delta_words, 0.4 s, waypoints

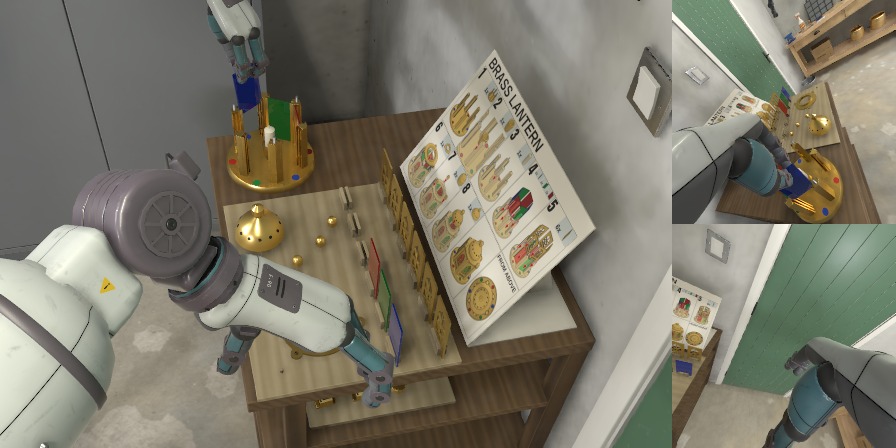R -22 681 405, 0 100 -1, 99 0 -13, 119, tips 21 -14 152, 30 130 154, 6 130 155. L -153 910 1163, 9 100 0, -61 5 79, 0, tips 22 -50 153, 30 -68 154, 5 -66 155. Base. Camera 1109, 1 75 66, 100 -2 0

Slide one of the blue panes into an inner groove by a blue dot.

R right 0t500500500m500500500 L right 6 down 36 away 5 tipnear 3 tipleft 3t503476491i499514494m501510495 B500500500
